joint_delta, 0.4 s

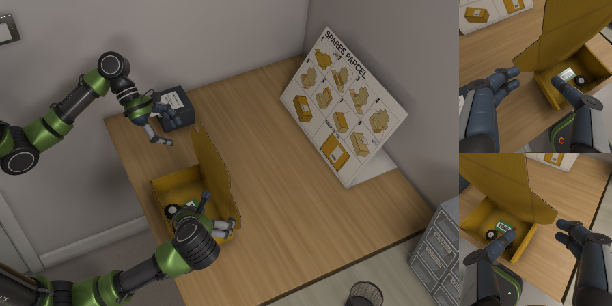R joints 10 12 108 60 -108 54, 600 -158 974, 61 36 -70, 55 -83 5, 64, tips 0 -41 145, 12 41 146, -12 40 146. L joints 9 13 106 60 -108 54, 606 150 972, 60 -38 -70, -57 -82 -5, 50, tips 0 34 146, 12 -33 147, -12 -33 147. Torso joints 616. Base. Camera 331 -824 2121, 26 57 -78, 91 -42 0

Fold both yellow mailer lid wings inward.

R499502496499502499501t500499500i500501500m500501500 L501501496500501498500t500500500i500500500m500500500 B500500500
